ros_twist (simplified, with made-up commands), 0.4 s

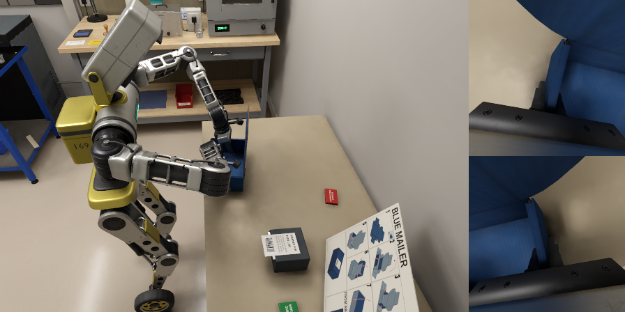R 402 -85 24, 30 -7 -95, -24 -97 0, 10. L 457 144 19, 28 -7 -96, -24 -97 0, 9. Base. Camera 276 -885 945, 14 72 -68, 98 -19 0

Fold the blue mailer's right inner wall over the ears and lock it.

right_twist: {linear: {x: 0.001, y: -0.002, z: -0.029}, angular: {x: 0.00, y: 0.00, z: 0.00}}
right_gripper: {position: 0.009}
left_twist: {linear: {x: 0.000, y: 0.000, z: 0.000}, angular: {x: 0.00, y: 0.00, z: 0.00}}
left_gripper: {position: 0.000}
cmd_vel: {linear: {x: 0.000, y: 0.000}, angular: {z: 0.000}}
